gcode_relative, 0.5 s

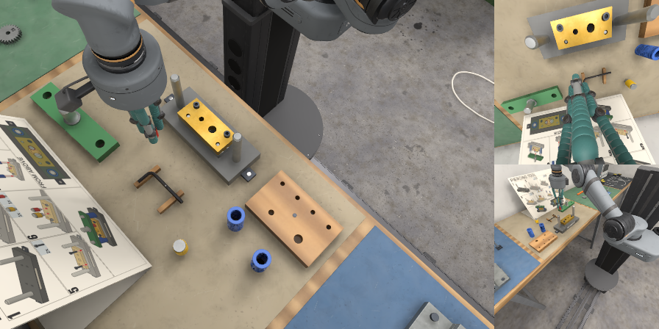R 85 -528 987, 1 -1 -100, 87 49 0, 17. Base. Camera 405 -645 1564, -24 31 -92, 71 70 5

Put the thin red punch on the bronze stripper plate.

G91 G1 X19.4 Y83.9 Z2.1 A-0.1 B0.3 C-0.5 S0.5
